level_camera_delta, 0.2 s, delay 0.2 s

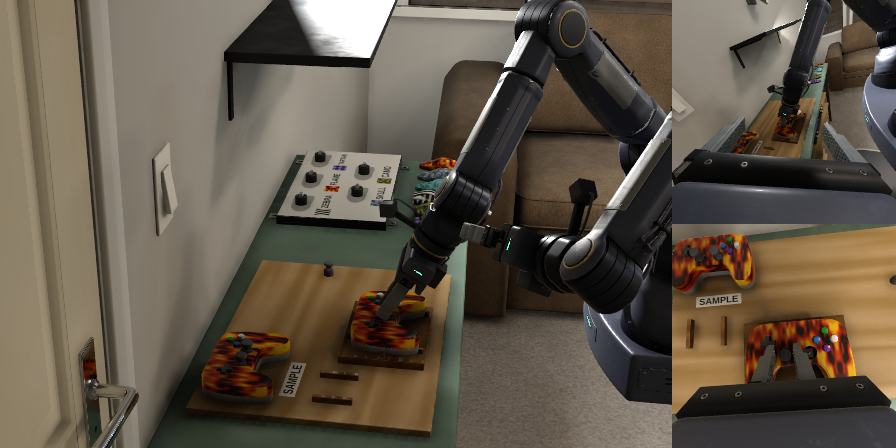R 89 800 1537, -49 87 8, 16 0 99, 25. L 229 568 1264, -30 26 92, 90 40 18, 110. Base. Camera 1700, 0 39 92, 100 -1 0

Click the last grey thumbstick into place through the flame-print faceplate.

R499487502 L500500500500500500500 B500500500
